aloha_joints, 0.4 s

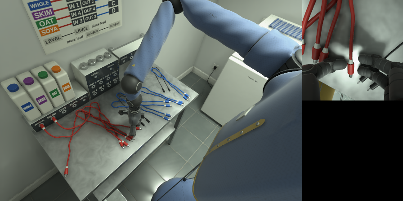R joints 95 16 -127 117 -57 -8 -111, 550 -24 2, -5 -2 -100, 46 -89 0, 23, tips 0 -24 158, 15 21 159, -15 22 160. Torso joints 806. Base. Camera 244 391 898, 31 -55 -77, -80 -59 10
[1.665, 0.284, -2.209, 2.045, -0.996, -0.134, -1.939, 0.15, 0.000, -0.024, 0.158, 0.015, 0.021, 0.159, -0.015, 0.022, 0.160, 0.806, 0.000, 0.000, 0.000]

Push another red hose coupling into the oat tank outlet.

[1.668, 0.275, -2.216, 2.041, -0.991, -0.133, -2.024, 0.07, 0.000, -0.016, 0.154, 0.015, 0.015, 0.157, -0.015, 0.016, 0.157, 0.806, 0.000, 0.000, 0.000]
